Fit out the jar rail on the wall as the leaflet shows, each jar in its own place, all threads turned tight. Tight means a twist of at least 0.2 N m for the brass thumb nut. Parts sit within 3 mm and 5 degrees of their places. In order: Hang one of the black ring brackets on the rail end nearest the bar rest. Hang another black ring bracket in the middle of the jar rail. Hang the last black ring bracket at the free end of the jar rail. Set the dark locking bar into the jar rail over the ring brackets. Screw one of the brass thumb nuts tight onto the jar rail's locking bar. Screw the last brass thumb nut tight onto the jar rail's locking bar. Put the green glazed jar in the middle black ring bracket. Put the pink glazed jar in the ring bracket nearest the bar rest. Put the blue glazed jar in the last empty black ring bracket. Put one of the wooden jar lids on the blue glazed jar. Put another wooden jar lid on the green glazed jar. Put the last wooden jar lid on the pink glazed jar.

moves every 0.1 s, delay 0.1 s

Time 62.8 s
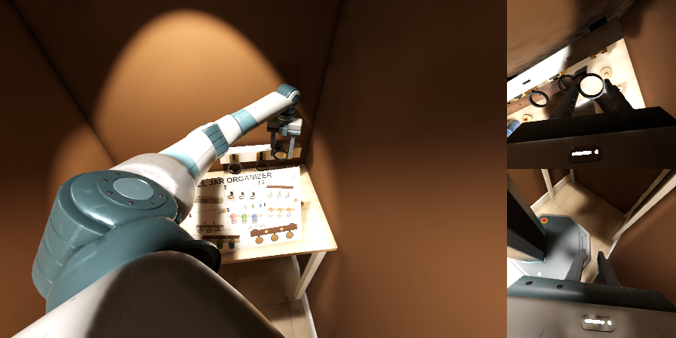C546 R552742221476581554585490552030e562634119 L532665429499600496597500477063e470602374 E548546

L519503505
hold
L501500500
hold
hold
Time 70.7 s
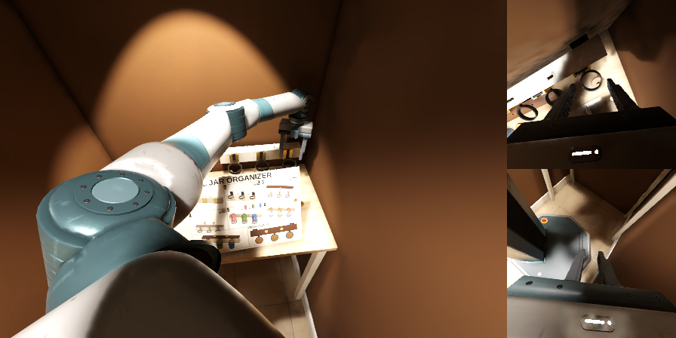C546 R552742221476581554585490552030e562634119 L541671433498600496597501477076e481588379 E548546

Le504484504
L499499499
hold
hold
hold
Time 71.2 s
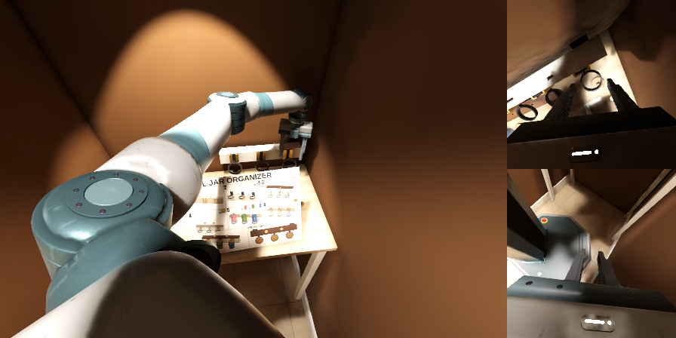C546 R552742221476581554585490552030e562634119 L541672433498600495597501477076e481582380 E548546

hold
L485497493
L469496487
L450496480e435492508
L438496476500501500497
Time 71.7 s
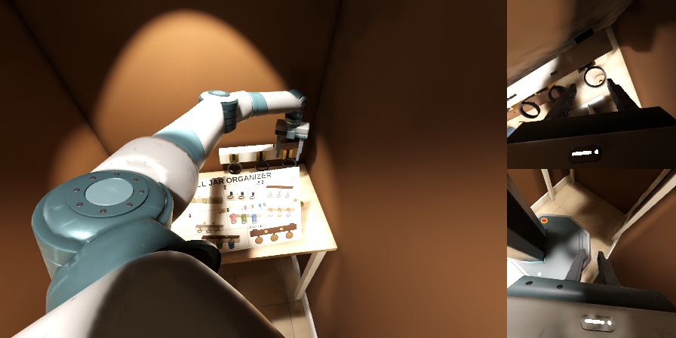C546 R552742221476581554585490552030e562634119 L536671431498600496597501477076e475582381 E548546

L431496474500506501500
L428497474500512503500
L427497475502521505500
L426498476503528506495
L425499479504534507500
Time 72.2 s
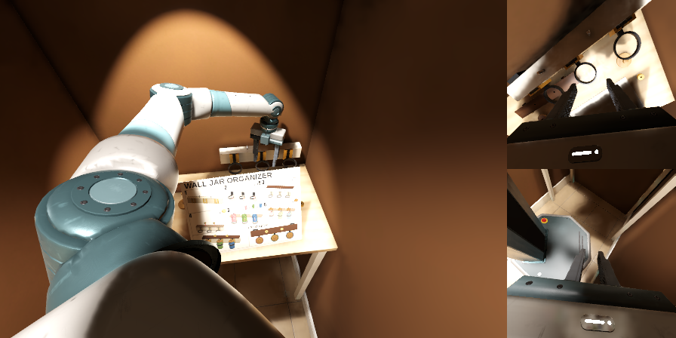C546 R553742221476581554585490552030e563634119 L509670422494600499593505463068e446577382 E548546

L425500482505537507497
L425504486507539507500
L426509489508541507500
L430518494509541506500
L436528497509541505500
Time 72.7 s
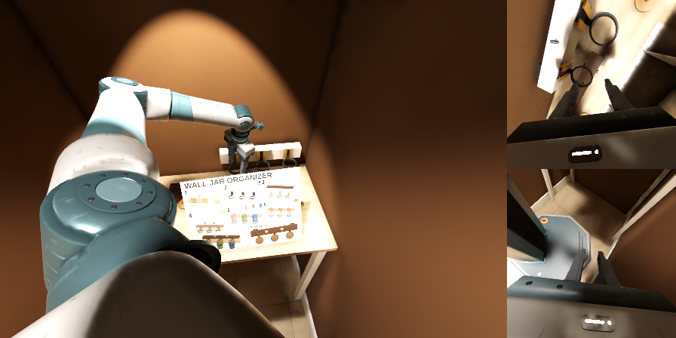C546 R553742222476581554585490552030e563634119 L479672417488598513560518422065e420571376 E548546

L447540500509538503500
L459548501508535502500
L474547503507528501500
L485541503505521500500
L493527502503513500500
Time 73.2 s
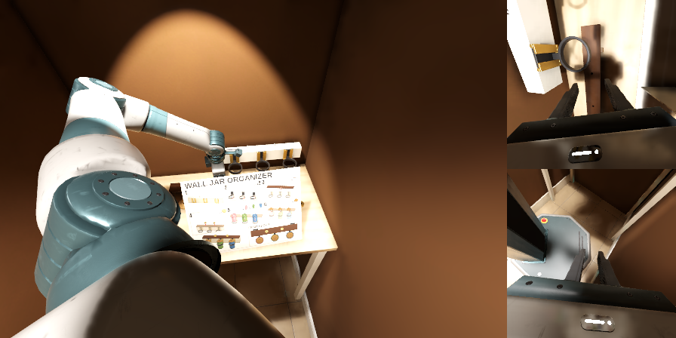C546 R553742222476581554585490552030e563634119 L461689418494596529517529406065e408569369 E548546

hold
hold
hold
L499499498
hold
L499500499
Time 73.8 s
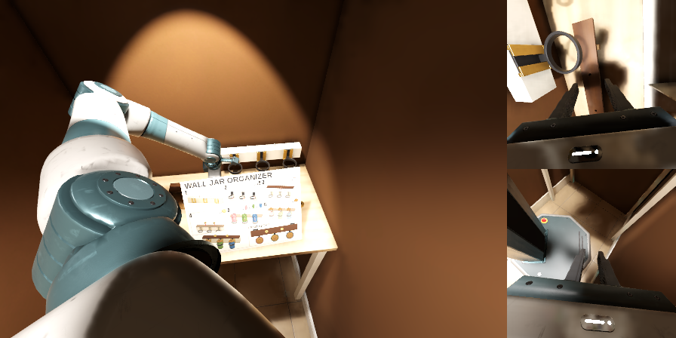C546 R553742222476581554585490552030e563634119 L460695418497595531509531405065e408571369 E548546

L500508502e507503504
L500518505
L500523507
L499525507
L499521506
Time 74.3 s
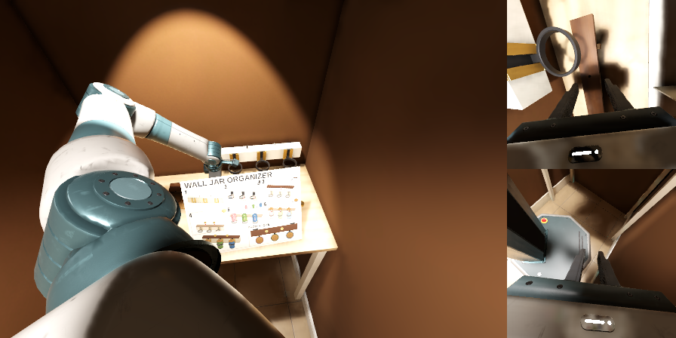C546 R553741222476581554585490552030e563634119 L460700420497595530509531405065e411573371 E548546

L499516504
L499510502
hold
hold
hold
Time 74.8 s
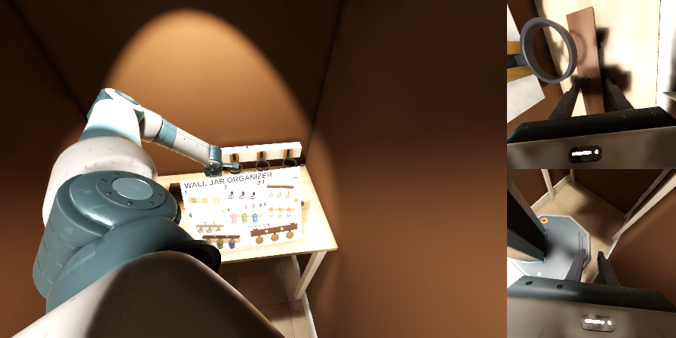C546 R553741222476581554585490552030e563634119 L459706422497595531509531405065e414577372 E548546

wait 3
L500498499500500500460
L500498499500500500460
L500498499501500500460
L500499499500500500490
L500498498500500500490
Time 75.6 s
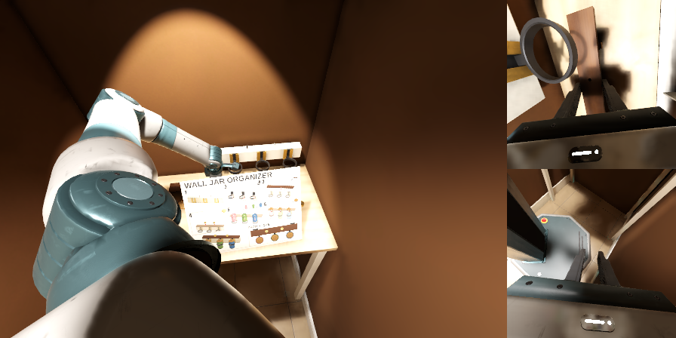C546 R553741222476581554585490552030e563634119 L459706422497595531509531405051e414577372 E548546

L500498499500500500490
hold
L500498499
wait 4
L489491499
L477483499
L466477498
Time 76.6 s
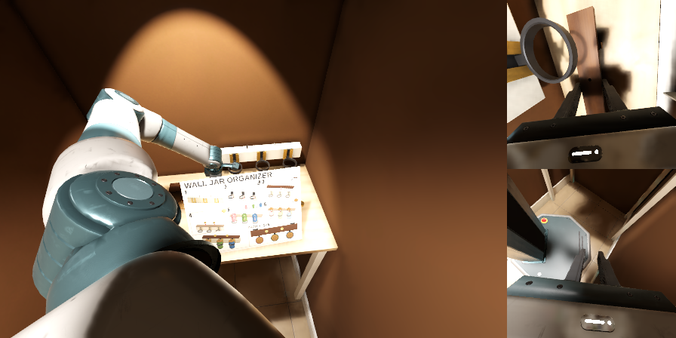C546 R553741222476581554585490552030e563634119 L459706422497595531509531405051e414577371 E548546

L459475497
L456475497
L456475497
L457473497
L459471496
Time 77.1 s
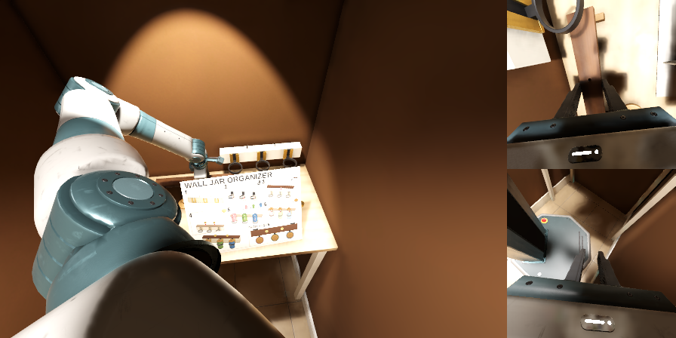C546 R553741222476581554585490552030e563634119 L444697422497595531509531405051e403567367 E548546

L464466494
L471461493
L485457492
L500455493
L517458494
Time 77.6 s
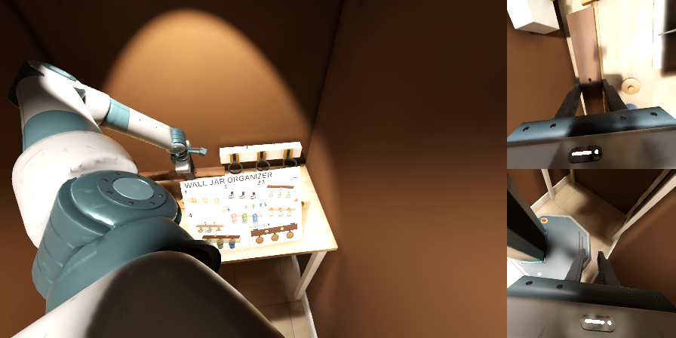C546 R553741222476581554585490552030e563634119 L431683420497595531509531405051e392556359 E548546

L529462497
L540468500
L548473503500499500500
L557477507
L563479509
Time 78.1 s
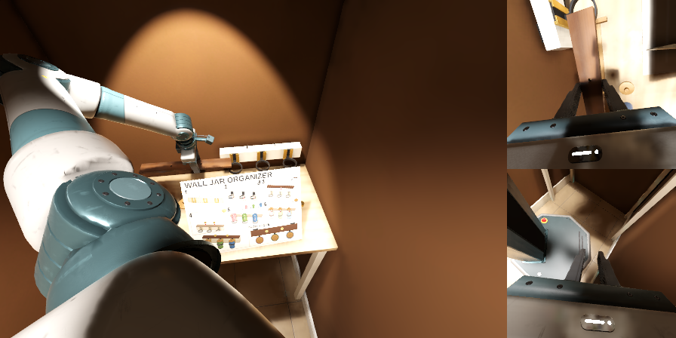C546 R553741222476581554585490552030e563634119 L442669419497595531509531405051e391553358 E548546

L568482511
L571484512
L572487513e543524529
L573488514
L572489515
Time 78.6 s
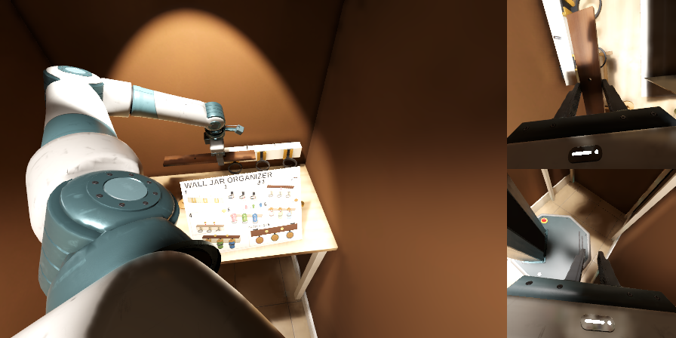C546 R553741222476581554585490552030e563634119 L468663424497595530510531405051e403562367 E548546

L572491515
L572493516
L572494516501499500500
L571495516e564516520
L567496515e564513517
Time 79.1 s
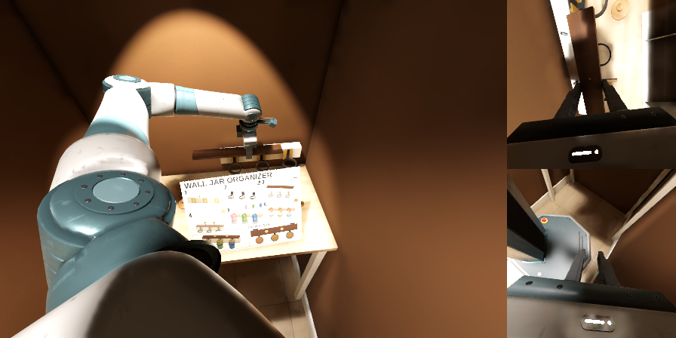C546 R553741222476581554585490552030e563634119 L497661431497595530510530405051e425571378 E548546

L558498513
L546500510
L529501505
hold
L505499500
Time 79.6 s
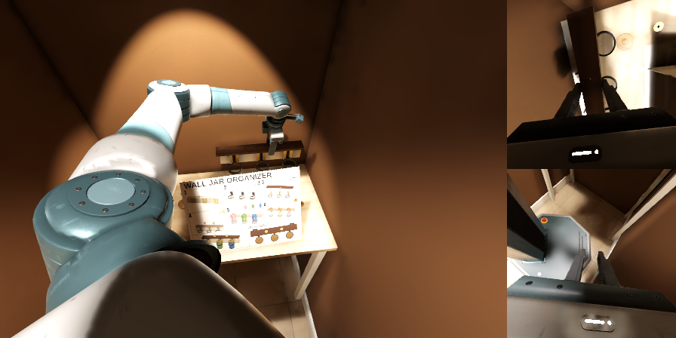C546 R552742221476581554585490552030e562634119 L519661436496595530511531405051e445576382 E548546

hold
hold
hold
hold
hold
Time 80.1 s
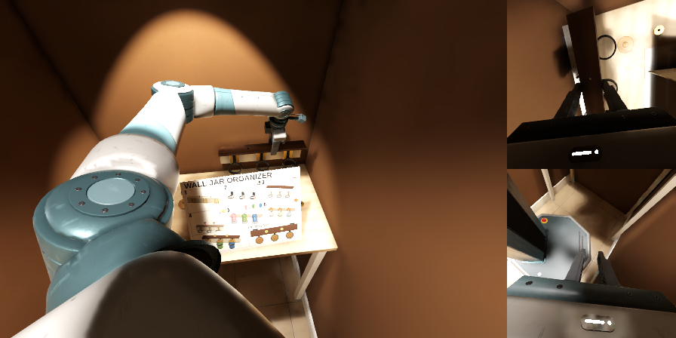C546 R552742221476581554585490552030e563634119 L520661436497595531511531406051e447576383 E548546

L498498505502500501500
L498497512505500501500
L497498519508500501500
L497498523509500501500
L497500522509500501500
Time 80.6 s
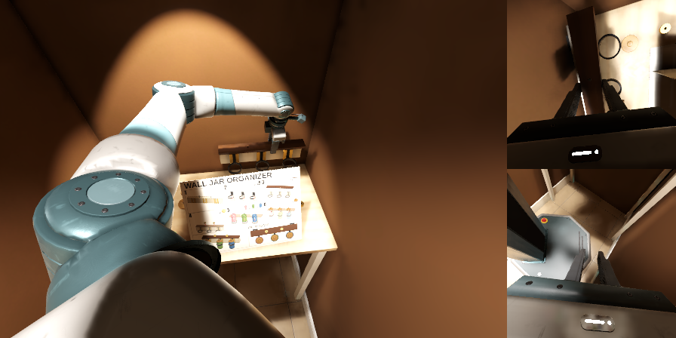C546 R552742221476581554585490552030e563634119 L520661439496594535510535407051e448576383 E548546

L497500518507500501500
L498501512
L499502507
L500503503
L500503500501500500500
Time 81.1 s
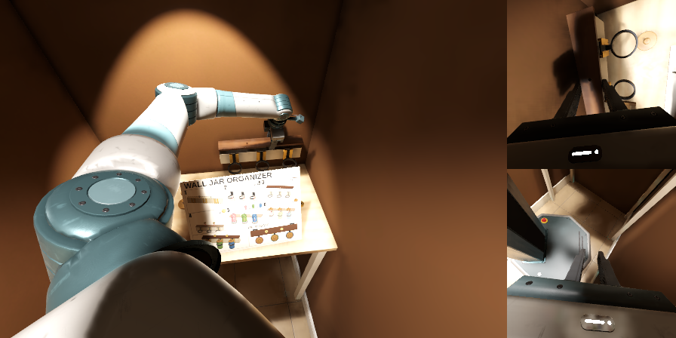C546 R552742221476581554585490552030e563634119 L519662447495591542510542410051e449577382 E548546

L498502499
L497501498
hold
L500500499
L500501499
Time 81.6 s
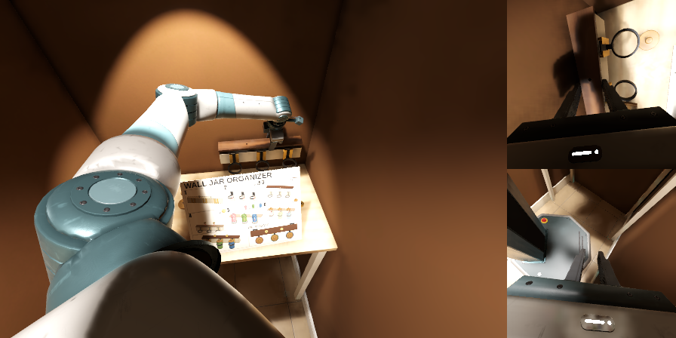C546 R552742221476581554585490552030e562634119 L519663447495590543510543410051e449578382 E548546

hold
L500500498
hold
L500499498
hold
hold
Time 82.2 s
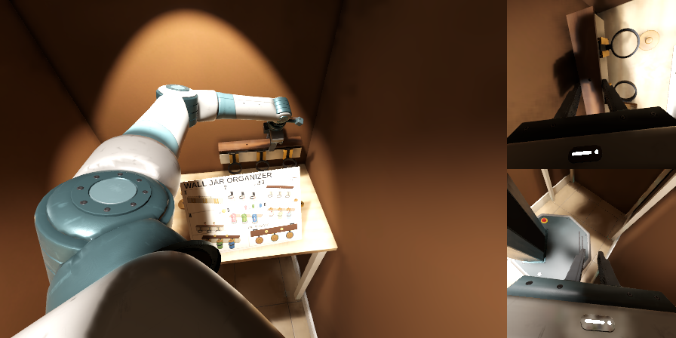C546 R552742221476581554585490552030e563634119 L519664447495590543510543410051e449579382 E548546

L500501499497500500500
L500504499494500500500
L500507499493500500500
L500509498495500500500
L500509498496500500500
L499508498
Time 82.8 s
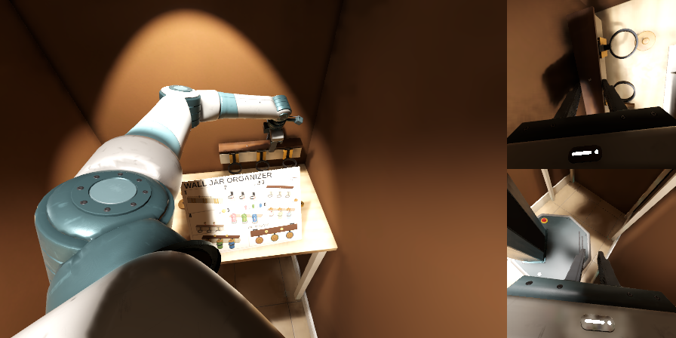C546 R552742221476581554585490552030e562634119 L519667447495593537510537408051e451579382 E548546

L499504498
L499503498499500500500
hold
L500501499
L500501499499500500500
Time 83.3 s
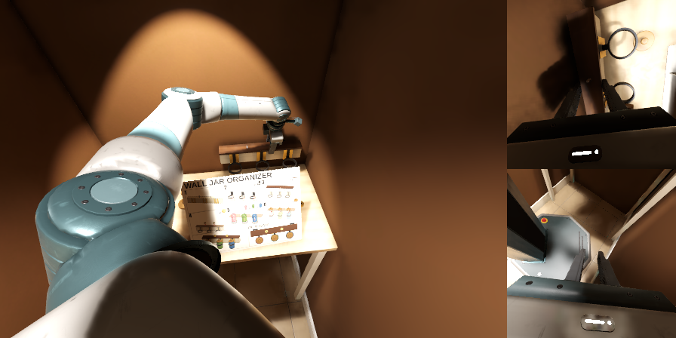C546 R552742221476581554585490552030e563634119 L519669447496594535511535407051e452580382 E548546

hold
hold
hold
L500501497499500500510
L500501496500500500508
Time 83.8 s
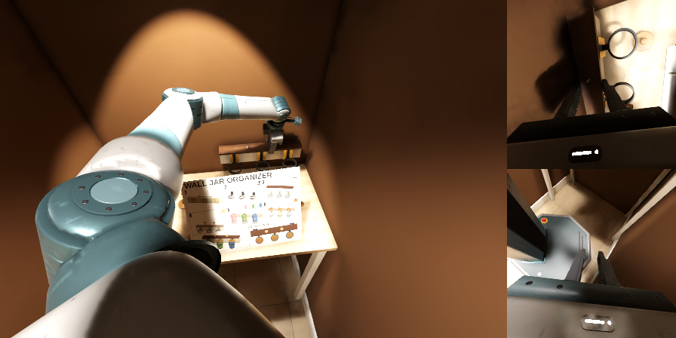C546 R553742222476581554585490552030e563634119 L519669447496594534511535407051e452581382 E548546

hold
hold
hold
hold
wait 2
L500493497
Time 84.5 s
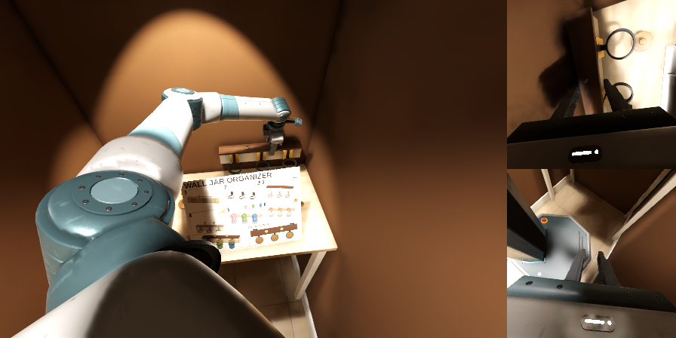C546 R553742222476581554585490552030e563634119 L519669446496594534511535407059e452581382 E548546

L500486495
L501475491
L503469486499502500500e491484502
L515474475497510497500e490486502
L528485463494519494495
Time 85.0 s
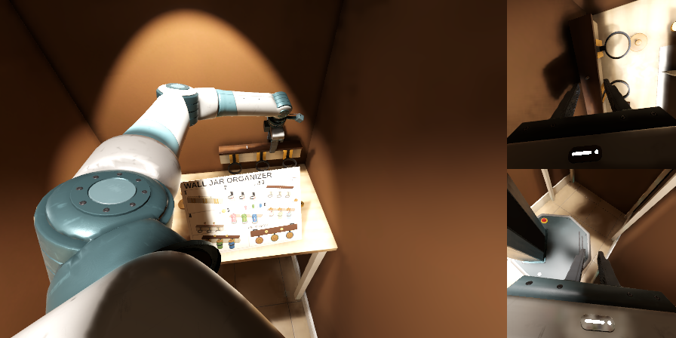C546 R552742221476581554585490552030e563634119 L520662443496594534510534407059e450578382 E548546

L539500454491528491500
L544512449488534490495
L542523449486537490500
L538529451485537490495
L531534454485536491500
